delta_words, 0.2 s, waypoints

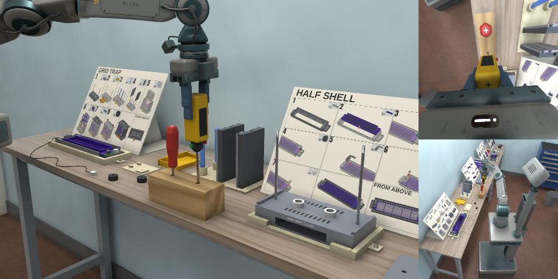R -32 201 978, 2 100 0, 65 -1 76, 42. Base. Camera 442, 0 26 97, 100 1 0

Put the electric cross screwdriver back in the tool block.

R left 1 down 18 close 10 B500500500
